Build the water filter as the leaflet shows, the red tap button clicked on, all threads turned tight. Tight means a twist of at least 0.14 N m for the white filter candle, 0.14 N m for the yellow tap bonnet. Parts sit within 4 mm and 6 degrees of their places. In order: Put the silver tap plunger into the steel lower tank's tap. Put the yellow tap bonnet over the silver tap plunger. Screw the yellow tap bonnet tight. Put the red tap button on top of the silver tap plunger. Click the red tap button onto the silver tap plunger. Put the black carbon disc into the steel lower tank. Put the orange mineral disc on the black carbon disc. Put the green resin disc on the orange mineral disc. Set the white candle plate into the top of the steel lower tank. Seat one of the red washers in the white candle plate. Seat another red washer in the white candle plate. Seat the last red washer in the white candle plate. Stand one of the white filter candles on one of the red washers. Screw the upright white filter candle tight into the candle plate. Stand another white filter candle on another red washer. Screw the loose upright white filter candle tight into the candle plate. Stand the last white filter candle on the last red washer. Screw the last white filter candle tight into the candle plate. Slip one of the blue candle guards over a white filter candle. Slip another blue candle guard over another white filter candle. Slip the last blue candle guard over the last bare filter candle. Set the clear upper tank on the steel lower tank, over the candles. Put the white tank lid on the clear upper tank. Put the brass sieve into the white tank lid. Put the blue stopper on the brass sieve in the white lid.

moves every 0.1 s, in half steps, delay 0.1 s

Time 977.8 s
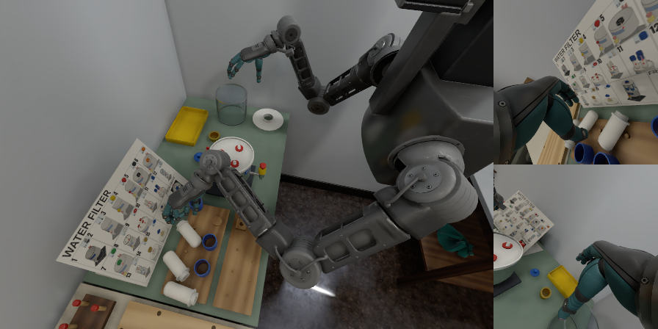C556 R502632442476597496404475484096t515488623i521606624m504606625r487607622e589664451 L452676314496592462587522544058t515489624i523417625m506417625r490460566e539650279

L461554425478468500500
L462560427481470499500
L467564437483474500500
L474564451486478499500
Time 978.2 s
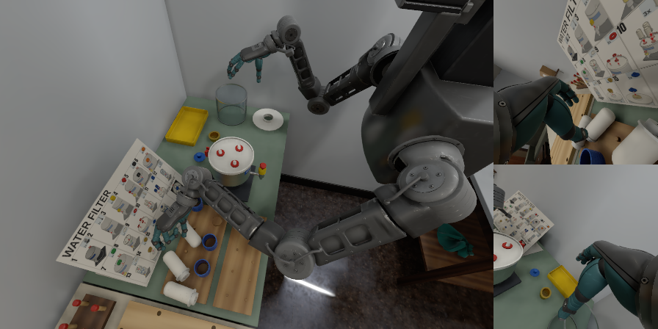C556 R502632442476597496404475484096t515488623i521606624m504606625r487607622e589664451 L445686299505586450577529557058t515489624i523417625m506417625r490460566e536649284

L485554473488484497500
L492540486492488499500
L497522497
hold
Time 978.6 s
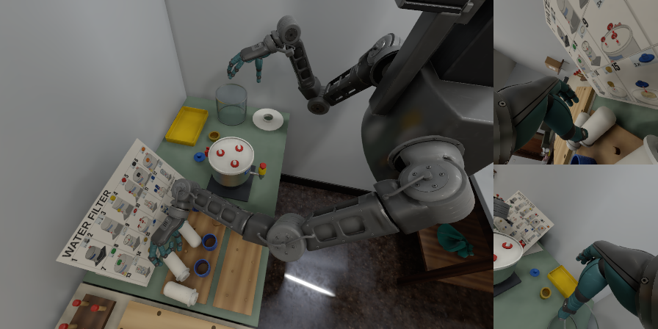C556 R502632442476597496404475484096t515488623i521606624m504606625r487607622e589664451 L442697292513582444569533564058t515489624i523417625m506417625r490460566e532646293

hold
hold
L498508499500498500500
L497520497
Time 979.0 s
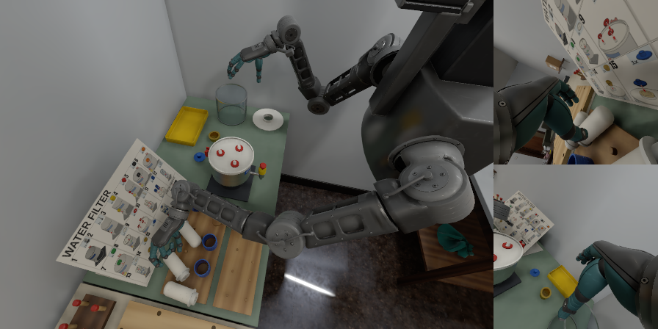C556 R502632442476597496404475484096t515488623i521606624m504606625r487607622e589664451 L442698292513582444568534565058t515489624i523417625m506417625r490460566e532646295

L496532499
L500540500
L501546503
L499544502
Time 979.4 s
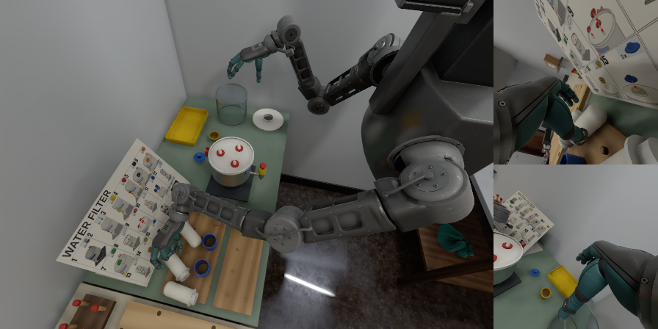C556 R502632442476597496404475484096t515488623i521606624m504606625r487607622e589664451 L441703291514581444568534565058t515489624i523417625m506417625r490460566e531645298

L499532502
L500518500
L501508498
hold
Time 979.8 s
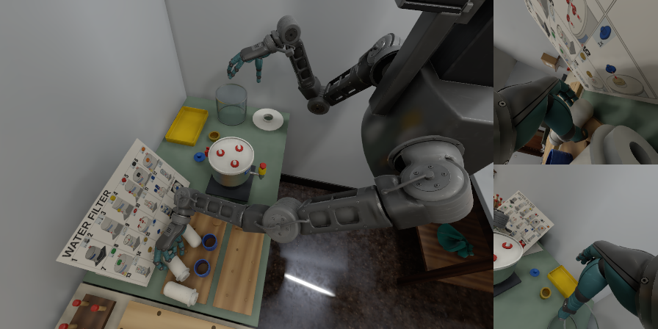C556 R502632442476597496404475484096t515488623i521606624m504606625r487607622e589664451 L441710291514581444568534565058t515489624i523417625m506417625r490460566e530644303

hold
Lt500494500i500506500m500506500
Lt500488500i500512500m500512500
Lt500488500i500512500m500512500
Lt500497500i500501500m500503500
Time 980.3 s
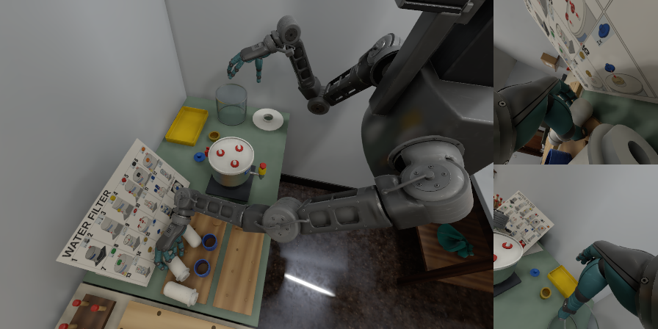C556 R502632442476597496404475484096t515488623i521606624m504606625r487607622e589664451 L441710291514582444568534565042t515482625i524425626m506425625r490460566e530644303

Lt500498499i500499499m500499499r500500499
Lt501490498i500503499m500502498r500500497
Lt501484497i499507499m500506498
Li499507499r500500497
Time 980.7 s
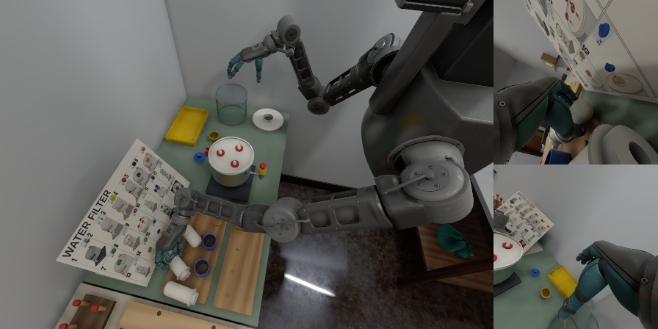C556 R503632442476597496404475484096t515488623i521606624m504606625r487607622e589664451 L441711291514582444568534565041t515481624i524425625m506425625r490460565e530644303

Lt501483496i499511498m500510498r500500497
Lr500500497
Lr500500497
Lr500500497
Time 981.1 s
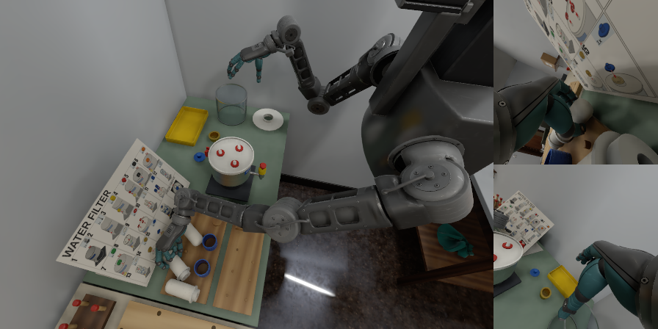C556 R502632442476597496404475484096t515488623i521606624m504606625r487607622e589664451 L441711291514582444568534565038t515480624i524426625m506426625r490460561e530644303

hold
L499482502501502503500t501482496r500499497
L501458503505504504500
L507440509512508509500e521524418
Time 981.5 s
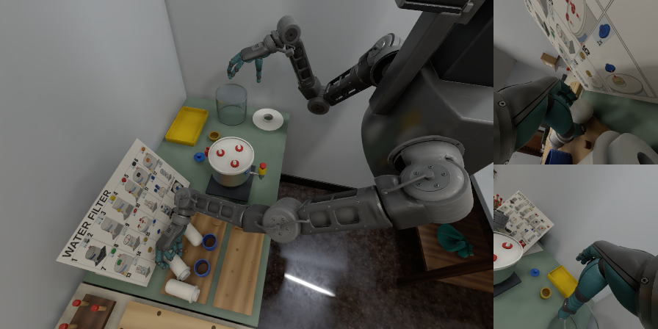C556 R502632442476597496404475484096t515488623i521606624m504606625r487607622e589664451 L441708292512582444568534565038t516480624i524427625m506427625r490459557e532646299

L514430520517512511500r500499499
L519428533521516512500
L526426544526518517500
L529428552529520518500
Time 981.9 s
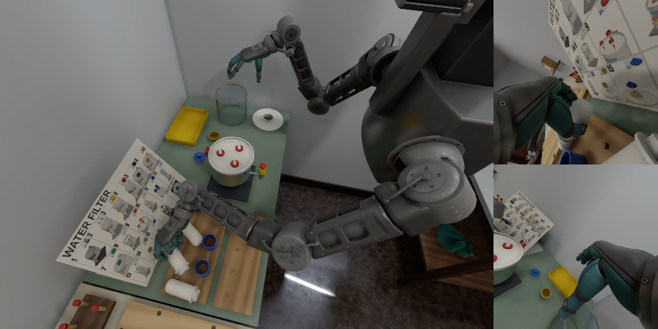C556 R502632442476597496404475484096t515488623i521606624m504606625r487607622e589664451 L444695297500589455571531563038t516480624i524427625m506427625r490458556e539651282

L528430554530522516500
L528434554529522514500
L528438556531520514500
L529442557532520512500e522508470
